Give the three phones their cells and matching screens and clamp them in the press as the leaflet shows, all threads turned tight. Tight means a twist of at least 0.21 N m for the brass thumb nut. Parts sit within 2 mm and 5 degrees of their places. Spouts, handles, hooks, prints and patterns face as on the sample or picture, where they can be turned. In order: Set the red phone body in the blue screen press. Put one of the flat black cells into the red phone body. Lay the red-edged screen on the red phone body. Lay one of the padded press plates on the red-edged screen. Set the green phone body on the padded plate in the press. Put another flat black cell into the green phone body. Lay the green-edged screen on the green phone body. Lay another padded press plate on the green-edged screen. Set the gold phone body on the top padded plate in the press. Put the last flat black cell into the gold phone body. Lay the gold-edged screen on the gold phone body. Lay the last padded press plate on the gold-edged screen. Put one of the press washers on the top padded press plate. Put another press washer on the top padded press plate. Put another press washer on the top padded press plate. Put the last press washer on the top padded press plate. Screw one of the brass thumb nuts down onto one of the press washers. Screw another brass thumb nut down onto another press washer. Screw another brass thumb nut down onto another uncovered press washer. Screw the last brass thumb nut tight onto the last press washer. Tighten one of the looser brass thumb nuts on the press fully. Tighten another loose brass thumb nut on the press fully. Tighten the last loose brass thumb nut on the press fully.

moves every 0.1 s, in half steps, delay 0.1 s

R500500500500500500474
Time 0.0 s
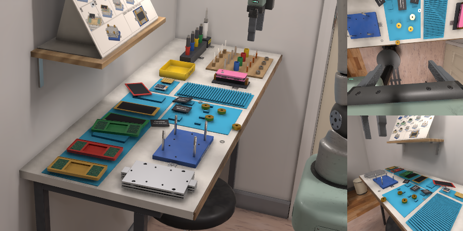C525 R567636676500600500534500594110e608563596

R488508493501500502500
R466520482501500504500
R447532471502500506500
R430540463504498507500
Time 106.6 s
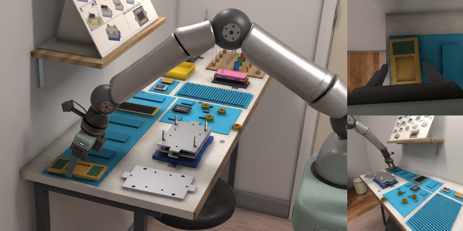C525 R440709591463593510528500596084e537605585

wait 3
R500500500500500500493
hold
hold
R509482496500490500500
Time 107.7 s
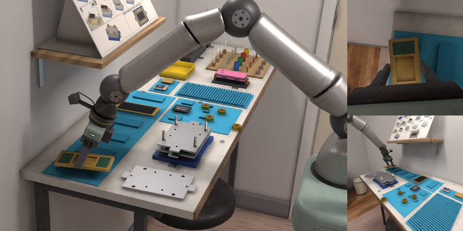C525 R446702590462592504511500599072e542598589

R573470534500462500500
R573474543499462498500
R576474544499462498500e570478585
R576474544498464499500
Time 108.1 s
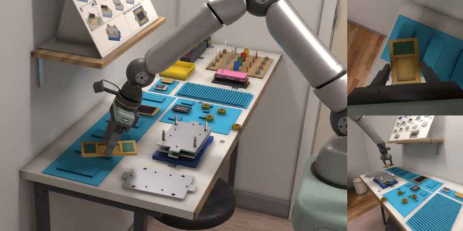C525 R463695597463593493482500598072e556589604

R576474546498464499500
R576474544500462500500
R576474546500462500500
R576478546500462500500
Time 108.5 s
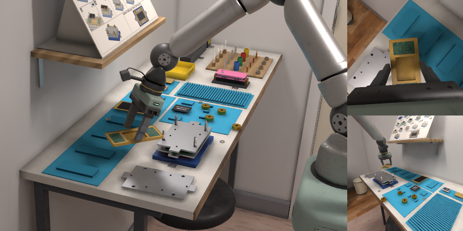C525 R480689607466593483455500589071e573585620

R576482546499462498500
R578488545499462498500
R579494547498464501500
R579498547498464501500
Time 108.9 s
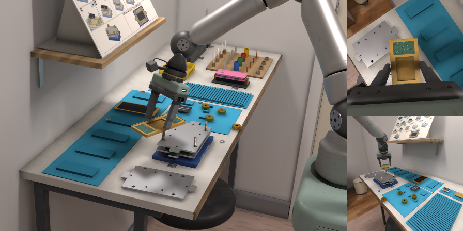C525 R497686617473593474431500572071e589585631

R576502546499462498500
R566516538499462498500
R551530530500464500500
R529544517500470500500
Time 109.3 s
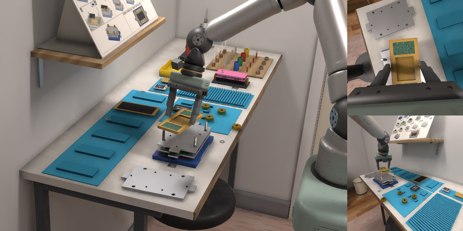C525 R512688626481592467413500550071e602590640

R512550505502476499500e488540532
R502542499502484499500e485532523
R500526500500490500500
R499510498
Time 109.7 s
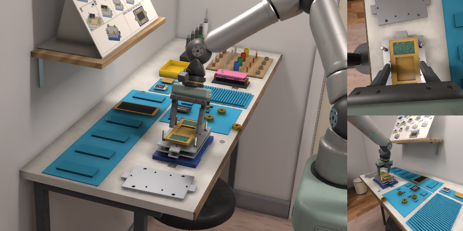C525 R515698627487593465406500534071e601599647

R500502500500498500500
hold
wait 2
R500502500
R500504500
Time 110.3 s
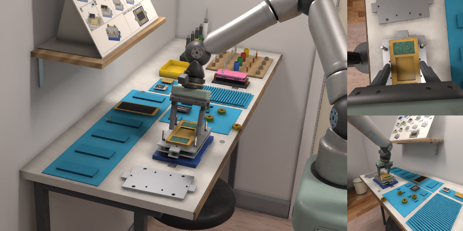C525 R515698627488593464406500534071e601599648

R500506500
R501506502
hold
hold
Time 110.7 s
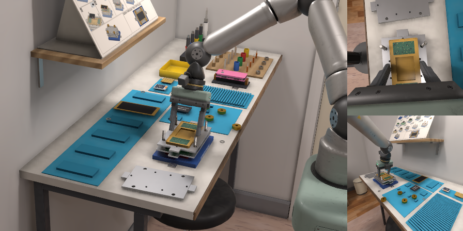C525 R515699628487593464406500534071e601599648

hold
R500502500500500500510
R500502500500500500509
hold
hold
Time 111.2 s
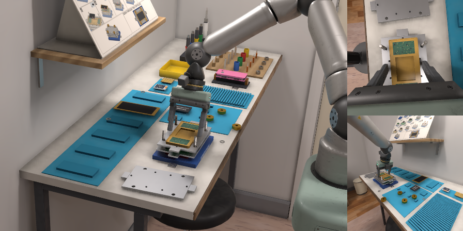C525 R515699628487593464406500534080e601600648

R499486502
R500460508502500499500
R500450533506500500500
R499462568510502499500
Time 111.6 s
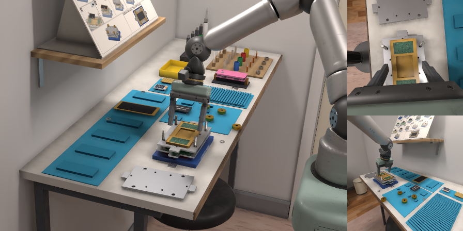C525 R515694629487593466406500533080e602598647

R500482595512502499500
R500498603513500501500
R501510605515500500500
R501520605515500500500
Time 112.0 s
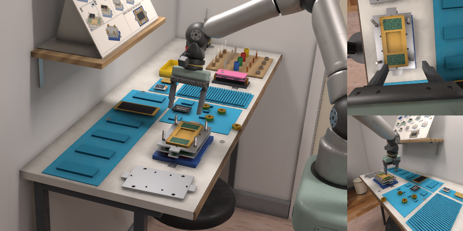C525 R515691650487596474406497534080e604597647

R499526604515500500500
R500532603515500500500e490538523
R499532599515500500500e488540524
R499530599515500500500e485538521
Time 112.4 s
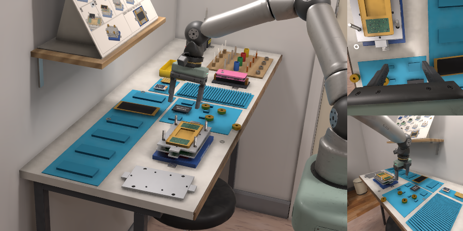C525 R516696673487598485406493533080e602604651

R499526589515498500500e484536517
R501524574513500501500
R500518554508500500500
R499510535506500500500
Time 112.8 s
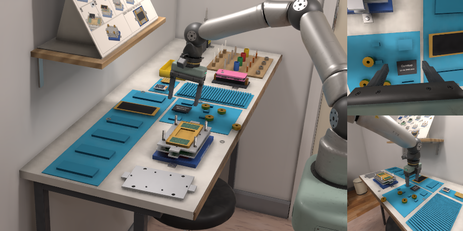C525 R516702691487599494406490532080e599612655

R499506521
hold
hold
hold
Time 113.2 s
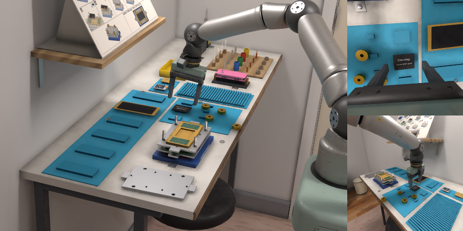C525 R516703695487599495406489532080e597615656

hold
hold
R500510500504500493491
R500518500506502484500
R500522500506502482500
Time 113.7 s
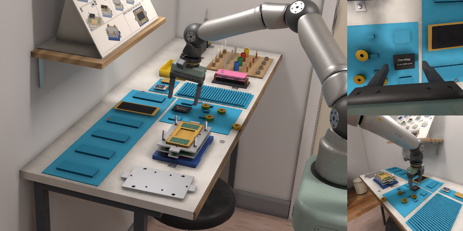C525 R516704695489599497406491532072e596614656

R501522502505502486500
R500522500502502491500
R500520500
R500510500502500499500
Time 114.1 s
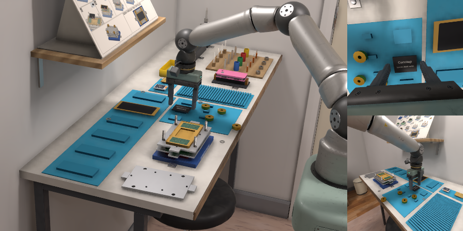C525 R516709695500600500406500533071e589617655

hold
hold
hold
hold
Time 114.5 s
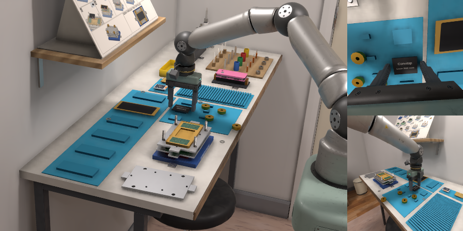C525 R516710695500600500406500533071e589617654

R500500500500500500481
hold
hold
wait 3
R499474498500502500500
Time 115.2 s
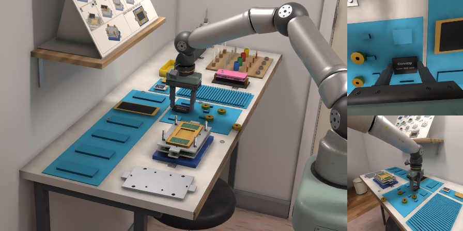C525 R516710695500600501406500533058e589617655

R499446490500506500500
R501440471500518500500
R502452452500530500500
R501468442500536500500
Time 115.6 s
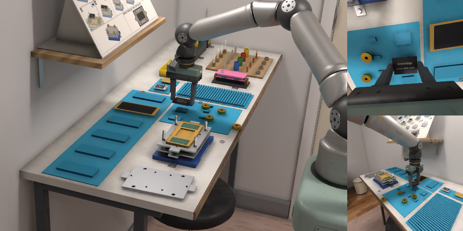C525 R516701692500600501408500540058e590610652

R500480438498536501500e506460476
R501486440498536499500e504464476
R501486440500538500500e499462473
R498486438500538500500
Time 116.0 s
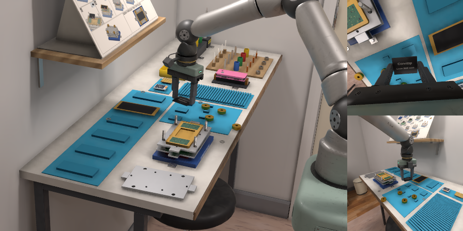C525 R516696679500600500423500563058e591600646

R501486440500536500500
R501486442500536500500
R501486440500538500500
R501486440498538501500
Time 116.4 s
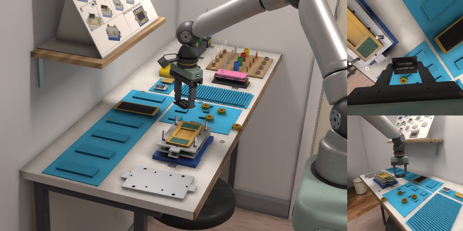C525 R516693666500600501444499583058e591591638

R501488440498536501500
R501490440500536500500
R500492438499538498500
R500496438499538498500
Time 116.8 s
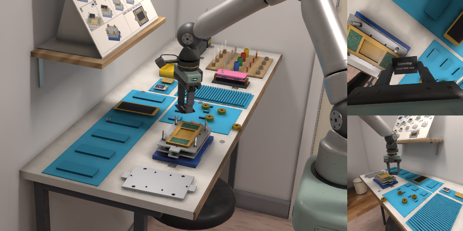C525 R516690652500600501470499595058e589584629

R501500440500536500500
R500500438500536500500
R501500440500536500500
R501508448500536500500e491490475
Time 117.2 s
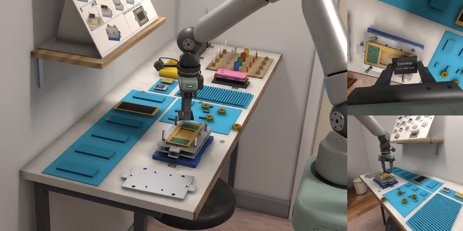C525 R516690638500600501498499600058e587578620

R501518458498536501500
R500528477498530501500
R500532492500524500500
R500526500500518500500
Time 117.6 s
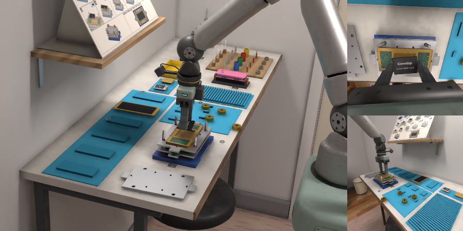C525 R516693629500600500524500597058e584577616

R500518500500510500500
R500508500500504500500
hold
hold
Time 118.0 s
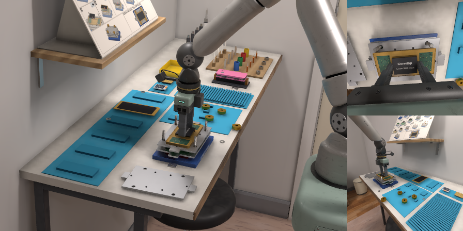C525 R516698629500600500533500594058e582578617

R500500500
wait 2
R500502500501500496500
R501506502502500493500
R499508502
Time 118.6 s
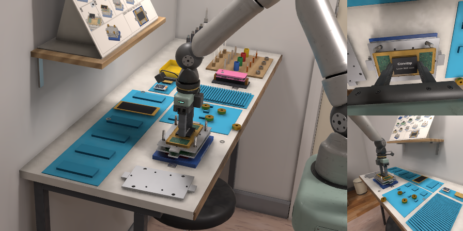C525 R516698629502600501533498594058e581579617

R500506500
R499504498
R498502499
R498500499
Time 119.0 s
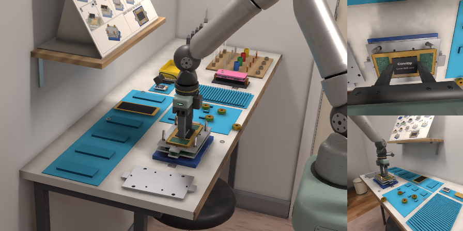C525 R516699629503600501533498594058e580580617

R498500499
R498500499499500504500
R498502501498500507500
hold
hold
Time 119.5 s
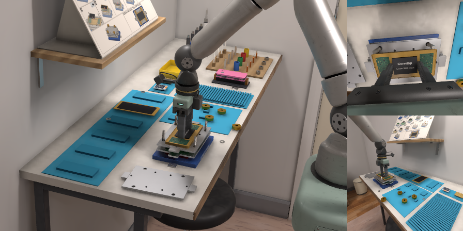C525 R515699629501600501533499594058e580579617

hold
R500500500500500500510
R500500500500500500505
hold
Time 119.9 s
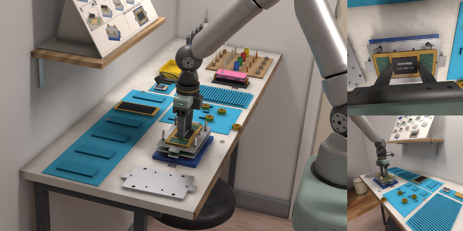C525 R515699629501600500533499594068e580579617

hold
R500498500
R500492500
R500488500
hold
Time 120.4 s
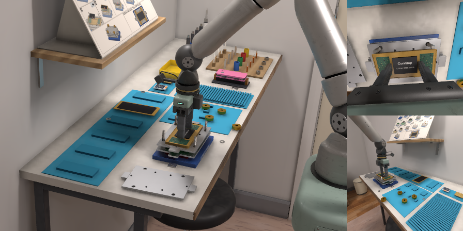C525 R515699629501600500533499594063e581579617

hold
hold
R500500500500500500472
hold
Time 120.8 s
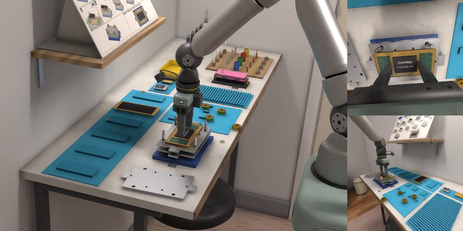C525 R515698629501600500533499594063e581579617

hold
hold
R500504500
R500508500500502500500
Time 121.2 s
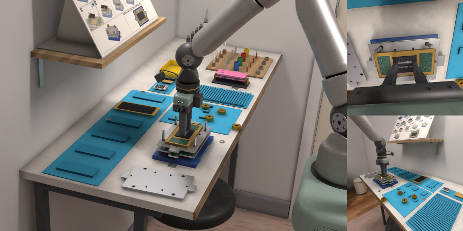C525 R515698629501600500533500594035e581579617

R500512500
R500516500
R500520500
R500526500
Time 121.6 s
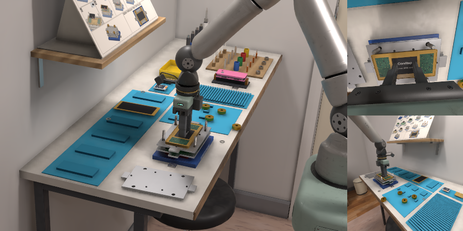C525 R515700629500600500534499594035e580580617

R500530500500500500500
hold
R500526500
R500516500
R500506500
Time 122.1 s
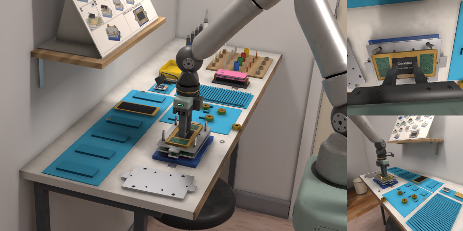C525 R515700629500600500534500594035e580580618

R500496500
R500492500
R499492498
hold
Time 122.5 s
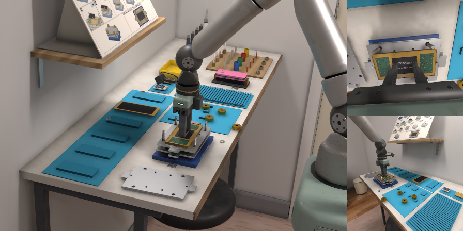C525 R515699629500600500534500594035e581579617

hold
hold
R496476509501500502540
R489454521501500504540
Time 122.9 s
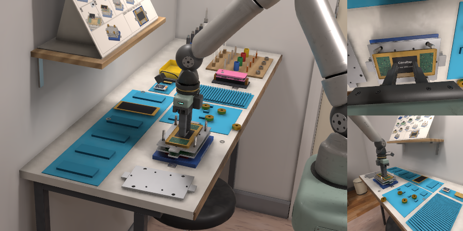C525 R515698629500600500534500594035e581579617

R474458550502500508540
R457476580504498514515e507518533
R448494594506498515500e498530546
R449506596507498517500
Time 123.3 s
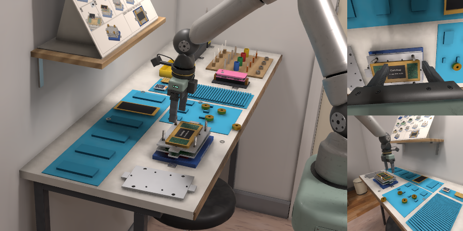C525 R508691643492600503533500594080e584579619

R448516594507498517500
R450524594507500517500
R450528594507500517500
R450530594505498517500
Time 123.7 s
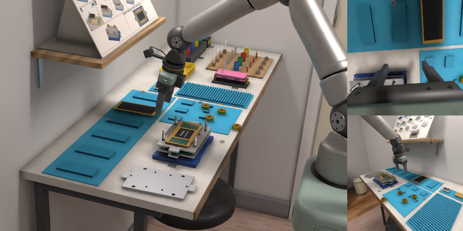C525 R497694663480598507532500595080e581588630

R452530591504498515500
R452530585506500515500
R457526573506500513500
R466520561505498511500
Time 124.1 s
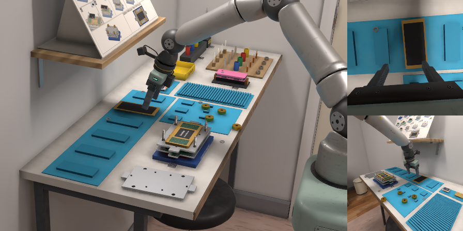C525 R487701683470595510531500595080e577602640

R476514544504500509500
R486508524502500506500
R492504510
hold
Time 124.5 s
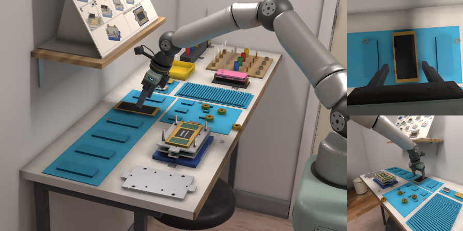C525 R482703691465593511531500595080e575610645

hold
R500500500
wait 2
R485510504
R472518510501500502500
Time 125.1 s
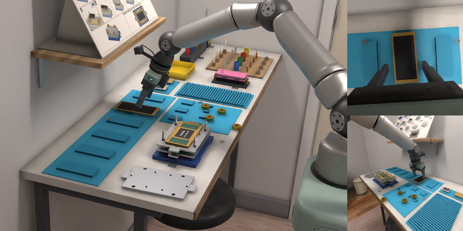C525 R482703691465593511531500595080e575611645

R472524510
R479520508
R487518506
R492516502
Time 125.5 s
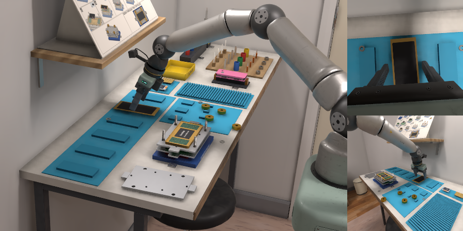C525 R477708693464593511531500595080e570617646

hold
hold
hold
hold
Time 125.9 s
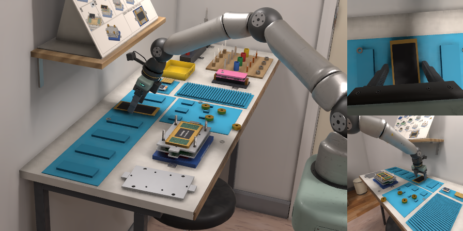C525 R476710694464593511531500595080e569619646

hold
R500500500502500499482
hold
R500500500500500500500
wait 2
